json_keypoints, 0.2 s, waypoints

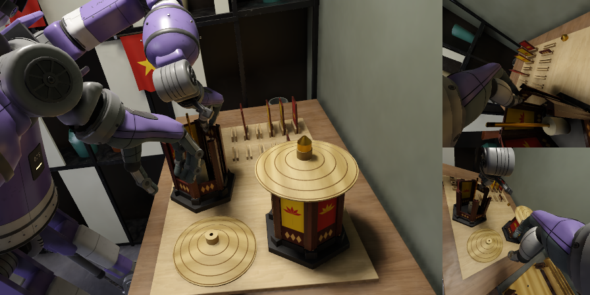R 388 -200 285, 0 0 -100, 77 64 0, 34, tips 15 22 124, 21 72 125, 4 71 125, -12 72 122. L 424 134 183, -24 28 -93, -60 -79 -9, 0, tips 16 -39 124, 17 -55 126, 6 -45 64, -10 -43 56. Base. Camera 513 -567 564, -8 84 -54, 99 0 -15
{"right": {"points": [387.9, -199.2, 404.8, 367.5, -217.0, 284.7, 409.4, -182.4, 284.8], "thumb": [14.6, 22.3, 123.9], "index": [20.9, 71.8, 125.2], "middle": [4.1, 71.5, 124.9], "ring": [-12.4, 72.3, 121.7]}, "left": {"points": [452.4, 100.0, 295.0, 418.1, 126.1, 182.5, 430.2, 141.9, 184.3], "thumb": [15.6, -39.5, 124.4], "index": [16.9, -54.6, 126.1], "middle": [6.4, -45.0, 63.9], "ring": [-10.1, -42.5, 56.4]}, "base": [0.0, 0.0, 0.000]}

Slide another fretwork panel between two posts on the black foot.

{"right": {"points": [387.9, -199.3, 404.9, 367.8, -216.8, 284.8, 409.2, -182.5, 284.9], "thumb": [14.6, 22.0, 123.9], "middle": [4.1, 71.8, 124.7], "ring": [-12.4, 72.0, 121.7]}, "left": {"points": [452.1, 100.5, 263.3, 418.0, 126.5, 150.8, 430.1, 142.3, 152.6], "thumb": [18.0, -48.5, 121.4], "index": [18.1, -44.7, 122.8], "middle": [6.4, -45.1, 63.9], "ring": [-10.1, -42.6, 56.3]}, "base": [-0.2, 0.0, 0.000]}
